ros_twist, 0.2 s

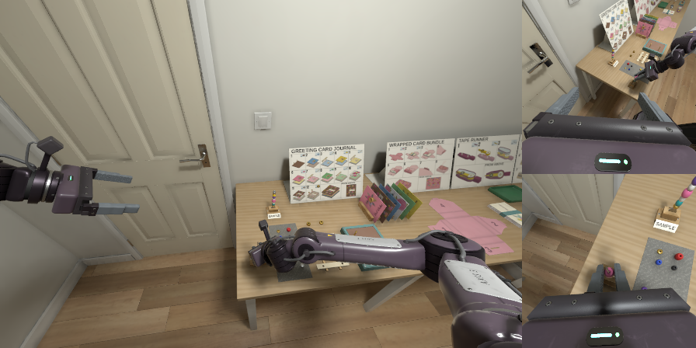R 476 -48 100, 57 25 -78, 40 -92 0, 19. L 497 277 419, 39 -68 -62, -88 -47 -5, 110. Base. Camera 140 -11 735, 77 -11 -63, -14 -99 0

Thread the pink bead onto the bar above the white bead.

right_twist: {linear: {x: 0.000, y: 0.002, z: -0.028}, angular: {x: -0.01, y: 0.01, z: -0.01}}
right_gripper: {position: 0.029}
left_twist: {linear: {x: 0.000, y: 0.000, z: 0.000}, angular: {x: 0.00, y: 0.00, z: 0.00}}
left_gripper: {position: 0.110}
cmd_vel: {linear: {x: 0.000, y: 0.000}, angular: {z: 0.00}}
